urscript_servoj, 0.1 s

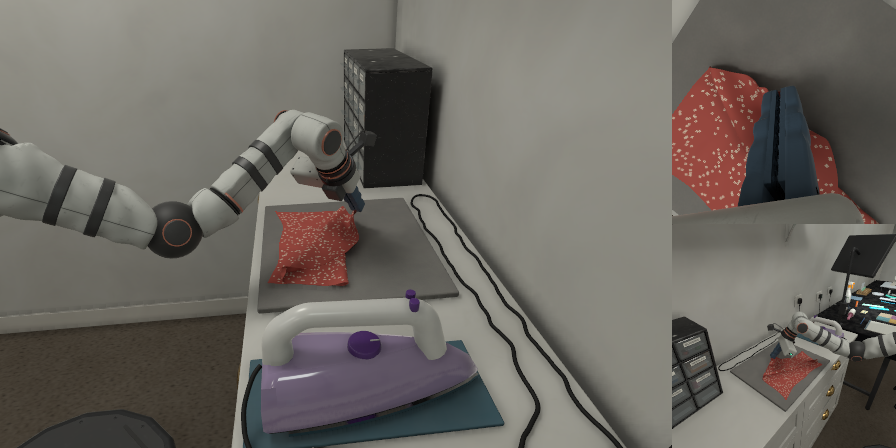R joints 45 27 75 29 -86 165, 601 -385 79, 57 3 -82, 12 -99 5, 1. Torso joints 673. Camera -26 -838 459, 68 55 -48, 62 -78 -1
servoj([0.7783, 0.4794, 1.3053, 0.4977, -1.5095, 2.8880])
rq_move(251)
set_torso([0.673])

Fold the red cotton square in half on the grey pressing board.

servoj([0.7179, 0.4774, 1.5235, 0.5148, -1.6431, 2.8322])
rq_move(255)
